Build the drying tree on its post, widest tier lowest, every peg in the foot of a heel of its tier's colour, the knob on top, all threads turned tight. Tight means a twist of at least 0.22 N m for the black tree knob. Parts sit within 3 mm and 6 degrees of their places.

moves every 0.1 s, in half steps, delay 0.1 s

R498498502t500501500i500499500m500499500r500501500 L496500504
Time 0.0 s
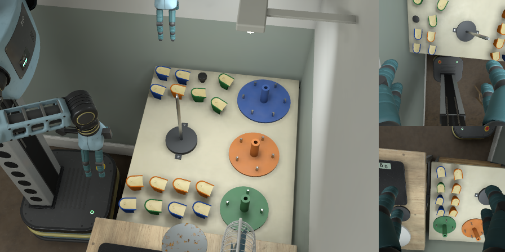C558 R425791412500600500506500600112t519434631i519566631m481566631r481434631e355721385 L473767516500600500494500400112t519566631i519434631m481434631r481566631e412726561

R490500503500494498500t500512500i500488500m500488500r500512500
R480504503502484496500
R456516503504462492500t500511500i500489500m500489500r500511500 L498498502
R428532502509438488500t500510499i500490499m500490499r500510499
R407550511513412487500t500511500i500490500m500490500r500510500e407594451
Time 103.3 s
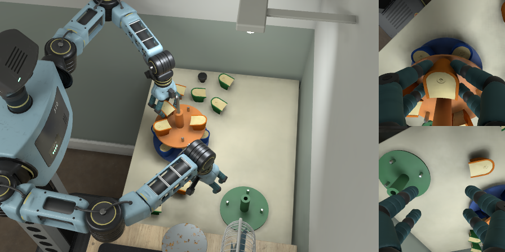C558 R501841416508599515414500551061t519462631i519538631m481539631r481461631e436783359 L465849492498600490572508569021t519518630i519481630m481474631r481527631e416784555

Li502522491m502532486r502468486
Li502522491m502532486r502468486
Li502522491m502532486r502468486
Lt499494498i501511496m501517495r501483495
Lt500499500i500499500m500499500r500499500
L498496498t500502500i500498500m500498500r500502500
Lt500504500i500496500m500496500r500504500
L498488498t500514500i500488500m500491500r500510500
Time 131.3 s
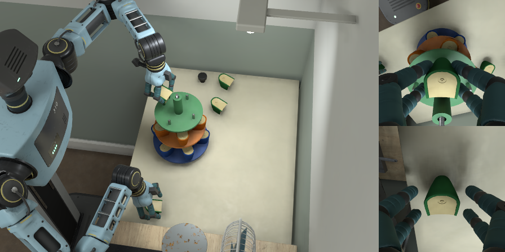C558 R455876409527596499503501600062t519461631i519539631m481539631r481462631e408824340 L464821487504600497550500587022t519519628i519481629m481474631r481526631e422779552

L496536498t500490498i500520492m500533485r500467485
L498534500
R498500498 L498524500t499490497
hold
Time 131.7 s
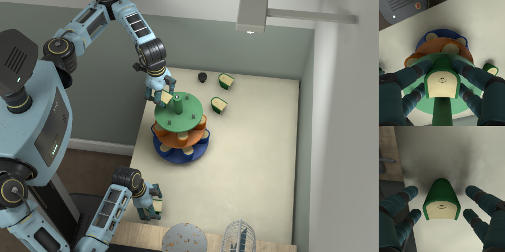C558 R455877409527596499503500600062t519461631i519539631m481539631r481462631e408824340 L464826486504600497550500587023t519520629i519481629m481474631r481527631e421780552

hold
hold
hold
Rt500512500i500488500m500488500r500512500 Lt500495499i500511497m500517495r500482495
R498496500 Lt501500500i500500501m500501500r500501500
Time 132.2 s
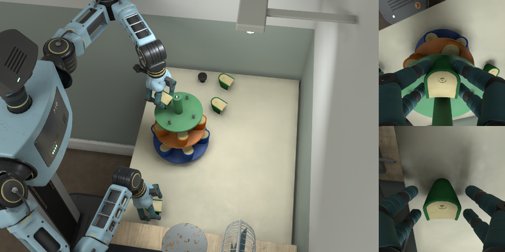C558 R455877409527596500503500600058t519463631i519537631m481538631r481463631e407824340 L464828486505600497550500587023t519520629i519480629m481474631r481527631e421781553

Rt500512500i500488500m500488500r500512500 L498496498t500502500i500498500m500498500r500502500
Rt500511500i500488500m500488500r500512500 L498494498t500504500i500496500m500496500r500504500
R498496500t500506499i500490498m500490498r500510498 L498482498t499513501i500488500m500490500r500509500
R498494498t500514495i500477492m500475492r500526491 L498464500t499515501i500484501m500489500r500510500
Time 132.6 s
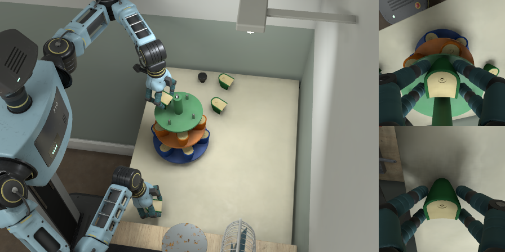C558 R455877409527596499503500600032t519476631i519525631m481529631r481472632e408824340 L464827486504600497550500587030t520523629i519477630m481470631r481530631e421781552

R498480498t500522489i500465481m500460480r500541479 L498432498t499511501i500488501m500494500r500505500
R498462500t500518493i500471487m500465485r500535484 L498404500i500494501m500499500
R501430512500494500500t499514495i500475489m500468487r500532487 L503386514r500499500
R506404528500484500500r500532486e541472514 L512384533498500498500
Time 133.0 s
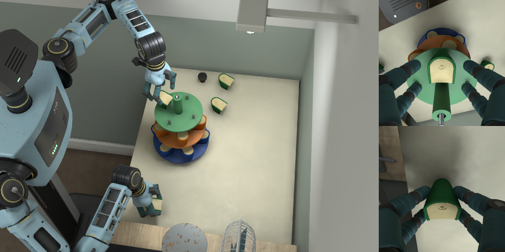C558 R456872409527596500502500600027t519479629i519522630m481527631r481473631e409823340 L464815487505600497550500587055t518536631i519464631m481463631r481537631e423778552

R513384559500468500500 L528400566498502498500
R521376587500452500500t500517493i500471486m500464483r500536483 L543424593498502496500
R528374612500440500500t500520492i500467483m500460480r500539480 L556468601498502496500
R531376624500432500500t500523490i500464480m500457477r500543476 L567514594498502496500
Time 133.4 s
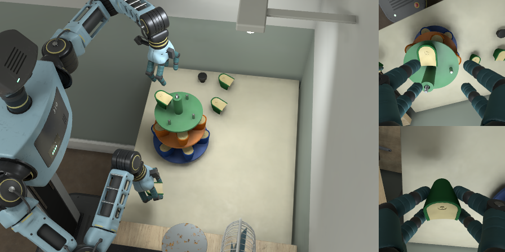C558 R458857418527596504485500599027t519479629i519522630m481527631r481473631e416819344 L469802496506600496550501586055t518536631i519464631m481464631r481537631e421776553

R533376630500428500500 L576566571
R532376632500426500500t500522490 L581606547500502496500
R532374632500426498500 L584634529500502494500
R532376632502426498500 L585646521e523524489
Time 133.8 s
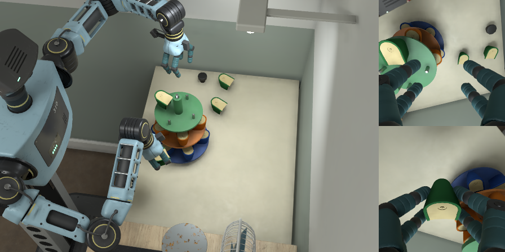C558 R463838439523596513450500586027t519479629i519522630m481527631r481474631e429810359 L481811507507600494551502586055t518536631i519464631m481464631r481537631e418778554

R531378628502428498500 L585652521500502494500e531526484
R527386622502432498500e530394606 L585652521500502494500
R522406599502444498500e519402589 L585654519500502494500
R516430573502460498500e510416567 L585652519500502494500
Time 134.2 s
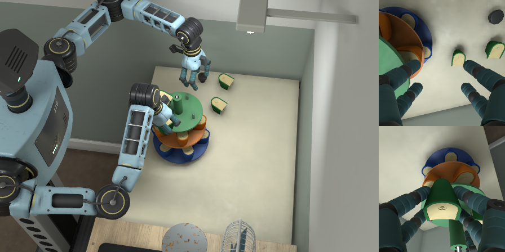C558 R468820459516596521421500561026t519479629i519522630m481527631r481474631e436796377 L495834510508599493552501585055t518536631i519464631m481464631r481537631e422782552

R510458543502476498500e504444540 L583648517500502494500
Re501470518 L577640516500502494500
R500490504 L561616514500502494500
L545586511500502494500
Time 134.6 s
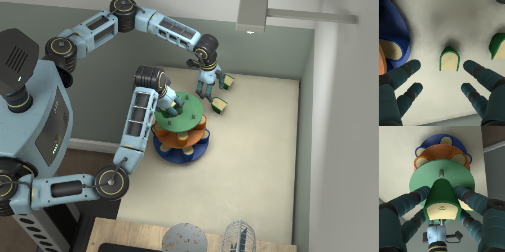C558 R470813466514596523413500550026t519479629i519522630m481527631r481474631e437785385 L508857513509599492553502585055t518536631i519464631m481464631r481537631e431788545

L526552505
L512526503
hold
hold
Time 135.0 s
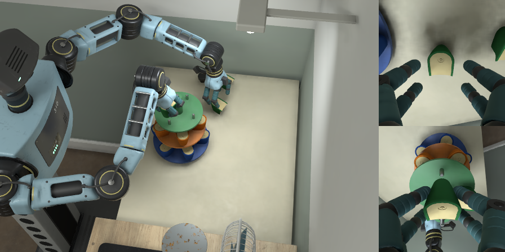C558 R470812466514596524413500550026t519479629i519522630m481527631r481474631e437785385 L513865515511599492554501584055t518536631i519464631m481464631r481537631e435792541

hold
hold
R498514498502500500500 L496512496t500503500i500497500m500497500r500503500
R498528496504500500500 L496526494500500498500
R496542496 L496544494i500497500
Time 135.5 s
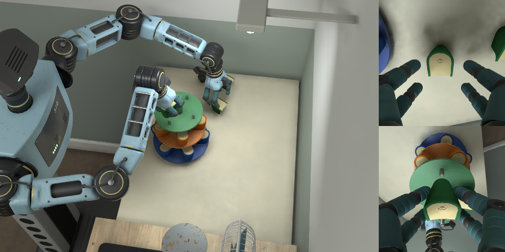C558 R470813466514596524413500550026t519479629i519522630m481527631r481474631e437785385 L513866514511599492554500584056t518536631i519464631m481464631r481537631e435792541

R496548494504500500500 L496554494r500501500
R496544496 L496552496
R498536496 L496542498
R496532498t500519493i500467483m500459479r500540479 L496526498
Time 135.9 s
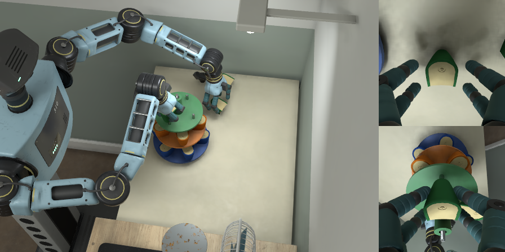C558 R470820466514596526413499550026t519479629i519522630m481527631r481474631e437790383 L513874514512599492554500584061t518539631i519461631m481461631r481539631e436796539

R496532498t500513496i500475489m500467486r500532486
R496534498t500512496i500476490m500468486 L498504500
R496534498
R498524498
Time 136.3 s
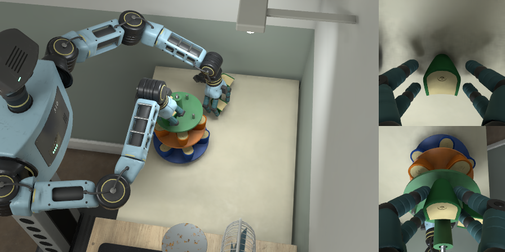C558 R470825466514596526413499550027t519479629i519522630m481527631r481473631e437792382 L513877514512599492554500584061t518539631i519461631m481461631r481539631e436797538

R498514498
hold
hold
hold
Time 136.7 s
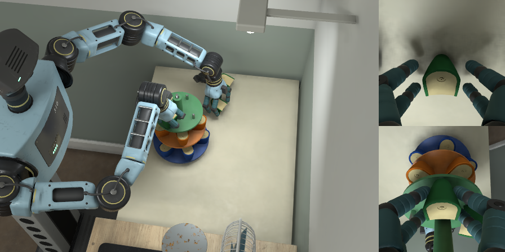C558 R470828466514596526413499550027t519478629i519522630m481527631r481473631e436794382 L513877514512599492554500584061t518539631i519461631m481461631r481539631e436797538

hold
Rt500507498i500487496m500483495r500517495 Lt500488500i500512500m500512500r500488500
R498498498t500501500i500501500m500501500r500501500 L498496498
R496496498t500498500i500502500m500502500r500498500 Lt500488500i500512500m500512500r500488500
R496494498t500496500i500504500m500504500r500496500 L498494498t500490500i500512500m500512500r500488500
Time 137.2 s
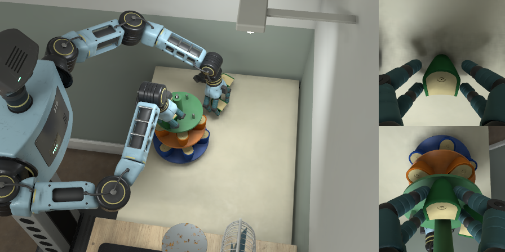C558 R470828466514596526413499550029t519478629i519523630m481528631r481472631e436794382 L513877514512599492554500584046t518530631i519468631m481468631r481532631e436797538

R496484498t500489501i500511500m500509500r500491500 Lt500494498i500511497m500511497r500489497
R496468496t500487501i500513501m500509500r500490500 L496492498t500486495i500524491m500526491r500473490
R491446489t500491501i500509501m500504500r500495500 L496480498t500477489i500536480m500541479r500459478
R483432475 L496462498
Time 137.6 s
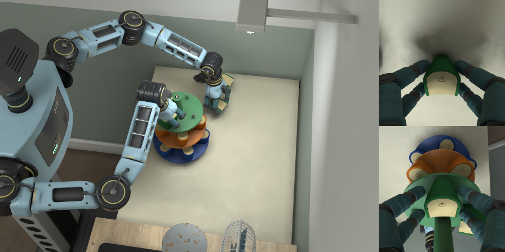C558 R470827466514596526413499550047t519468630i519532630m481536631r481465631e437793382 L513877514512599492554500584029t518523630i519478630m481473631r481528631e436797538

R465440448498500500500 L498430498t500484494i500526488m500532486r500467486
R453460419496500502500r500501500 L496400498500502500500t500486495i500525489r500468487
R456484391492500504500e495516414 L484378497500514500500
R473502372490502505500e489522407 L468366496500530500500t500482494i500530486m500536484r500464484
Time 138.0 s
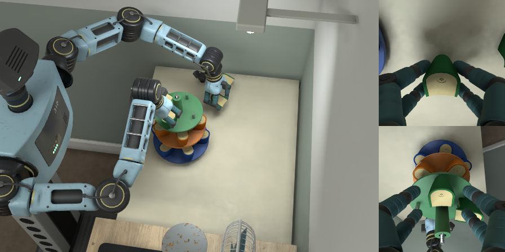C558 R467818460514596526413499550055t519464631i519536631m481536631r481463631e437790377 L513869514512599492554500584027t519522629i519478630m481473631r481527631e435794540

R506512362490500505500 L442366495500556500500t500480492i500533483m500540480r500460480
R536516360488500507500 L418370491500582502500t500477490i500537479m500543476r500457476
R556518359488500505500 L401374488500604502500
R562518367488500505500 L393376478500618502500
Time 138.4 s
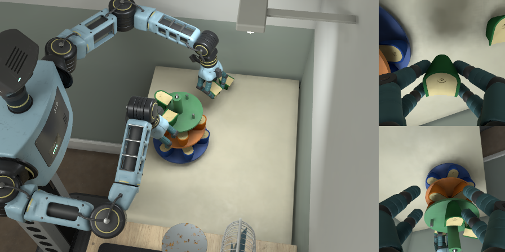C558 R466818440512597521413500550055t519464631i519536631m481536631r481464631e435793361 L506848513511599490572499570027t519521629i519478630m481473631r481527631e429787547

R552514389 L402378458500624502500
R539510416492500504500 L417378437500626502500
R523506447 L439382414500624502500
L456390403500618502500e554478467
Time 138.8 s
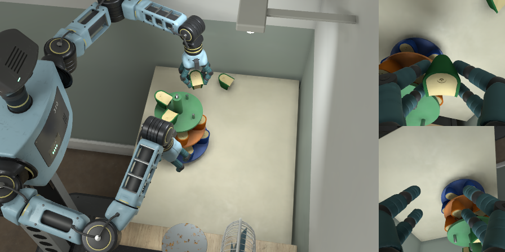C558 R475821422509598516413500550055t519464631i519536631m481536631r481464631e432793351 L491830508503599486599499514026t519521629i519479630m481473631r481527631e422782552

L469408410500598502500e558480461
L478430429500574502500e548482463
L485458455500544502500e534490474
Le519496485
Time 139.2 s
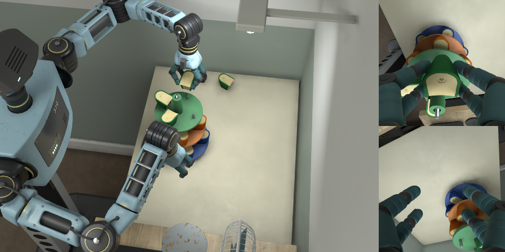C558 R476821419508599515413500550055t519464631i519536631m481536631r481464631e432792350 L486815495495599488592500460026t519521629i519479630m481473631r481527631e429779547

hold
L496496498500504500500
hold
L498498498
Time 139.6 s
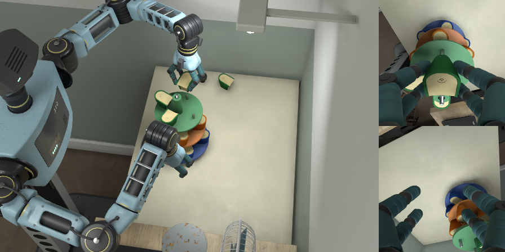C558 R476821419509599514413500550055t519464631i519536631m481536631r481464631e432792350 L485812492493599488587500451026t519521629i519479630m481473631r481527631e431778546

hold
L498500498
L498512498498500502500
L498526498
L498540498496502504500
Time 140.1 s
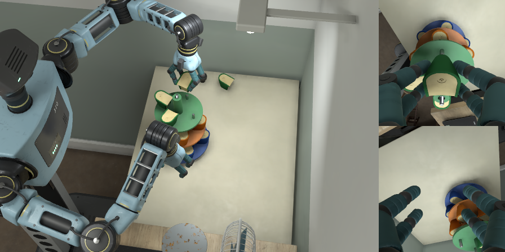C558 R476821419509599515413500550055t519464631i519536631m481536631r481464631e432792350 L485813492493599488587500450026t519521629i519479630m481473631r481527631e431778545

L498548498
L498544498
L496536498
L496532498t500480492i500533482m500540478r500460479
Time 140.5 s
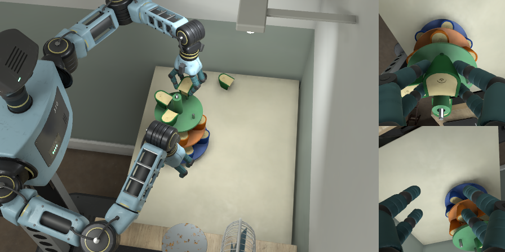C558 R476821419509599515413500550055t519464631i519536631m481536631r481464631e432792350 L485820492491599486586501450026t519521629i519479630m481473631r481527631e431781546

L496532498t500486496i500525489m500532486r500468486
L496534498
L498532498
L498524498
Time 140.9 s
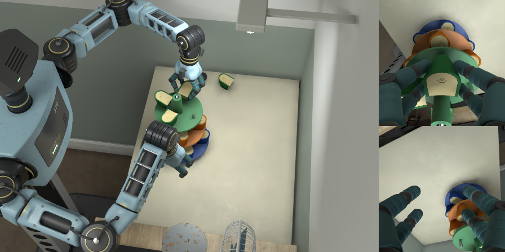C558 R476821419509599515413500550055t519464631i519536631m481536631r481464631e432792350 L485825492491599486586501450027t519522629i519479630m481473631r481527631e430782546

hold
L496504498
hold
hold
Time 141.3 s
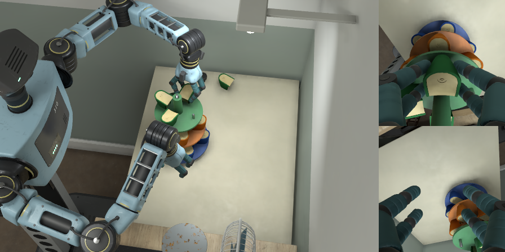C558 R476821419509599515413500550055t519464631i519536631m481536631r481464631e432792350 L485828492491599486586501450027t519522629i519479630m481473631r481527631e430783547

hold
Lt500489497i500519493m500525491r500475491
L498496498t500496499i500507498m500509498r500491498
Lt500501500i500499500m500499500r500501500
L498494498t500503500i500497500m500497500r500503500
L498482498t500505500i500495500m500495500r500505500
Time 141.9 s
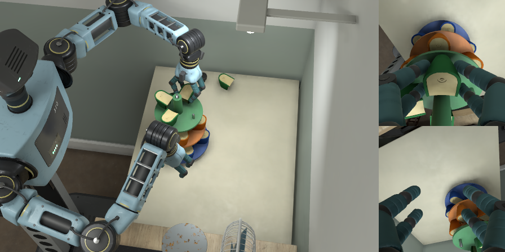C558 R476821419509599515413500550055t519464631i519536631m481536631r481464631e432792350 L485828492491599486586501450031t519523630i519477630m481472631r481529631e430783547

L498462498t500512501i500487501m500490500r500509500
L498430498m500492500
L498406500500498500500i500492501m500496500r500504500
L501404512500490498500
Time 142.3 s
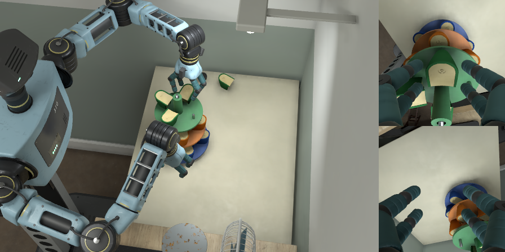C558 R476821419509599515413500550055t519464631i519536631m481536631r481464631e432792350 L485822492491599486586501450052t519534631i519466631m481464631r481537631e430782546

L504426530500478496500i500499500r500499500
L511480561502458494500
L517534587504438492500
L524578610507424490500
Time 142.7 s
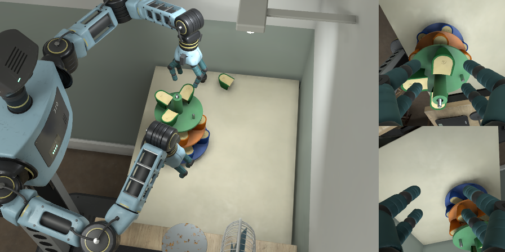C558 R476821419509599515413500550055t519464631i519536631m481536631r481464631e432792350 L486812497495599485592499462055t519536631i519464631m481464631r481537631e430779547

L527600620509416488500
L531610624511412487500
L535614622511410487500
L548616613513410489500
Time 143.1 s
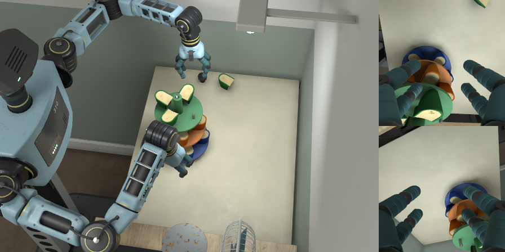C558 R476821419509599515413500550055t519464631i519536631m481536631r481464631e432792350 L491827515506599490600494505055t519536631i519464631m481464631r481536631e420781553

L564616602515410491500
L583618589516410493500e550526471
L598618578516412493500
L606614570516414493500
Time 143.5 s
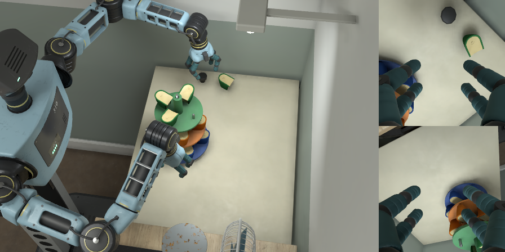C558 R476821419509599515413500550055t519464631i519536631m481536631r481464631e432792350 L502845532512599501586489550055t519536631i519464631m481464631r481536631e420784553

L603606562516418495500
L583586549514432497500
L562564536512450497500
L535536520508470496500
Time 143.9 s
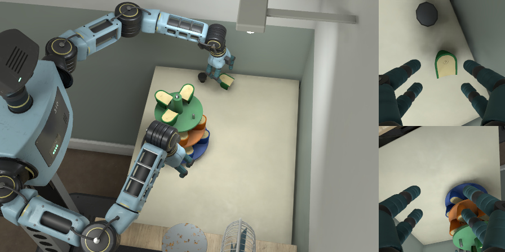C558 R476821419509599514413500550055t519464631i519536631m481536631r481464631e432792350 L517861542510599512558484580055t519536631i519464631m481464631r481536631e435790542

L516518509
L504504500504494498500
L500500498
hold
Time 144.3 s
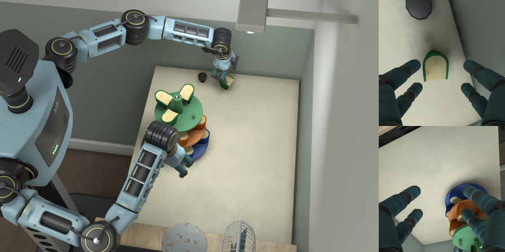C558 R476821419509599514413500550055t519464631i519536631m481536631r481464631e432792350 L521865544510598516550481584055t519536631i519464631m481464631r481536631e440793535

hold
L498510494t500503500i500497500m500497500r500503500
L496526492500498500500
L497544490500496500500i500497500
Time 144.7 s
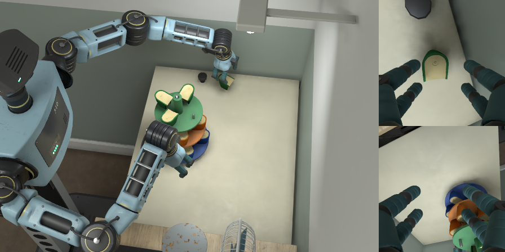C558 R476821419509599515413500550055t519464631i519536631m481536631r481464631e432792350 L521866544510598517550481584059t519538631i519463631m481462631r481538631e441794534

L497554490
L498550494
L496542496
L496524498500500498500
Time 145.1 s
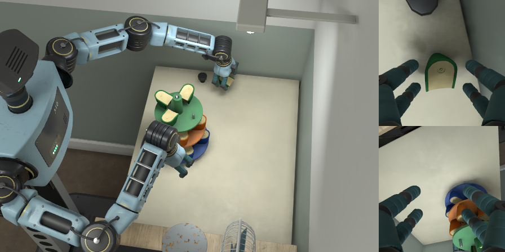C558 R476821419509599515413500550055t519464631i519536631m481536631r481464631e432792350 L521874543509598517549481585061t519539631i519461631m481461631r481539631e442796531

hold
hold
hold
hold
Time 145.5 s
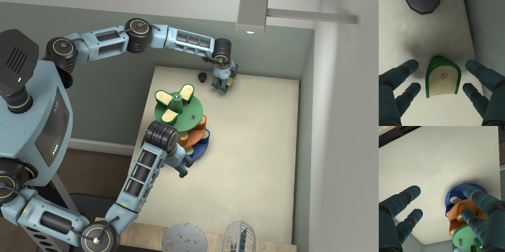C558 R476821419509599515413500550055t519464631i519536631m481536631r481464631e432792350 L521876543510598517549481585061t519539631i519461631m481461631r481539631e442798530

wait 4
L496496498t500488500i500512500m500512500r500488500
L496494498
Lt500488500i500512500m500512500r500488500
Lt500490500i500512500m500512500r500488500
L498494498t500495499i500510498m500510498r500490498
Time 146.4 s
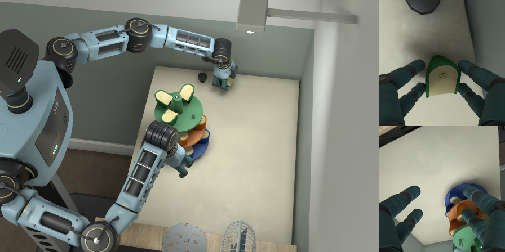C558 R476821419509599515413500550055t519464631i519536631m481536631r481464631e432792350 L521876543510598517549481585040t519528631i519471631m481470631r481530631e442798531

L498492498t500486495i500523491m500527491r500474491
L496478498t500476489i500537480m500542479r500459479
L496460496500502500500t500474488i500539478m500544476r500457476
L503432482500514500500
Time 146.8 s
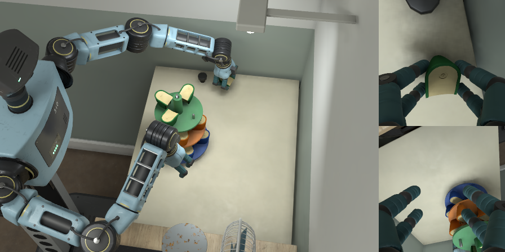C558 R476821419509599515413500550055t519464631i519536631m481536631r481464631e432792350 L521875543510598517549481585030t519523630i519477630m481472631r481527631e442797531

L510410463500530500500t500476490m500544476r500459478
L528400428500562500500
L540402396500590500500
L550408369500614500500
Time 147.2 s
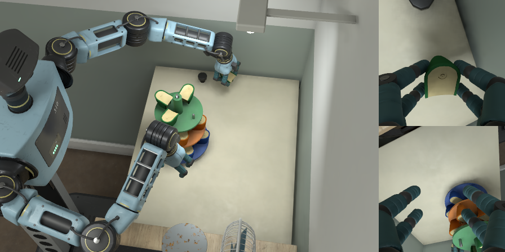C558 R476821419509599514413500550055t519464631i519536631m481536631r481464631e432792350 L524862537513598515564481574029t519522629i519477630m481472631r481526631e442792534

L548414359500628500500
L526418361500634500500
L497418374500636500500
L458418389500638500500
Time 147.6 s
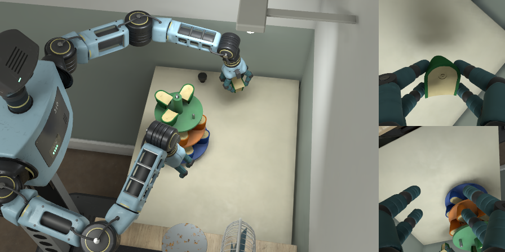C558 R476821419508599515413500550055t519464631i519536631m481536631r481464631e432792350 L531850518518598505594481527029t519522629i519477630m481472631r481526631e445789530

L429418404498638500500
L411418413498638500500
L403418414498638500500e474474537
L401420414500638500500
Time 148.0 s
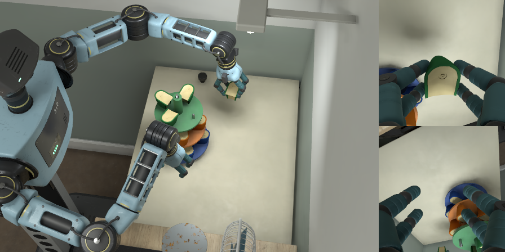C558 R476821419509599515413500550055t519464631i519536631m481536631r481464631e432792350 L523838501517598492588481457029t519522629i519477630m481472631r481526631e442785534

L401420414500640502500
L401422414500640502500
L401420416500638502500
L405422418498634502500
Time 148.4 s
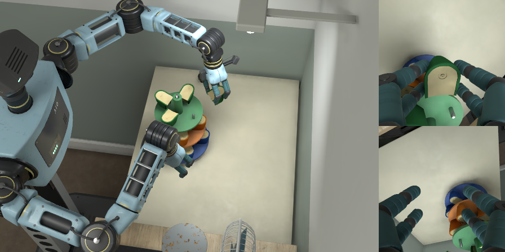C558 R476821419508599515413500550055t519464631i519536631m481536631r481464631e432793350 L508826488508598483536481409029t519522629i519477630m481472631r481526631e439781538

L408426423500626502500
L426440434500606504500
L443454451500580502500
L464472470500548502500
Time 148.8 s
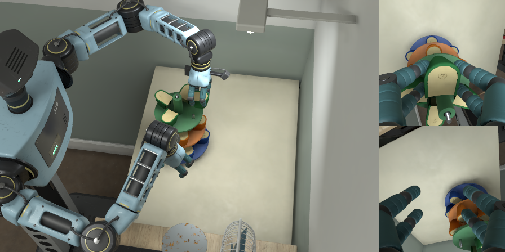C558 R476821419509599515413500550055t519464631i519536631m481536631r481464631e432793350 L495814476495598482470482406029t519522629i519477630m481472631r481526631e442779535

L481486485
hold
hold
hold
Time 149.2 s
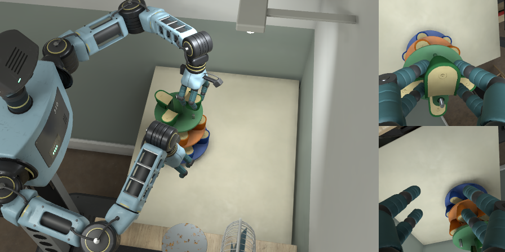C558 R476821419509599515413500550055t519464631i519536631m481536631r481464631e432793350 L490811472491598484451481415029t519522629i519477630m481472631r481526631e443778533

hold
hold
Lt499477490m500544475
hold
L496500498
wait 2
